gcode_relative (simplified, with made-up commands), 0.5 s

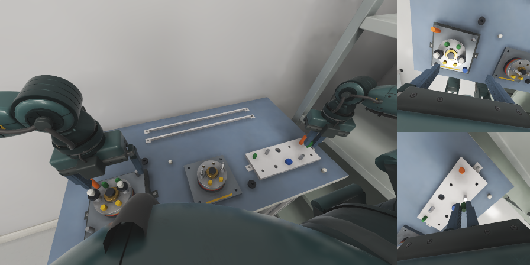R 304 -502 103, 0 0 -100, -60 -80 0, 12. L 329 109 190, 0 0 -100, -1 -100 0, 107. Base. Camera 104 -25 530, 64 -21 -74, -32 -95 0

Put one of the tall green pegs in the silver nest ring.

T1 G91 G1 X18.2 Y110.9 Z0.8 A-0.2 B-0.4 C8.8 S0.4
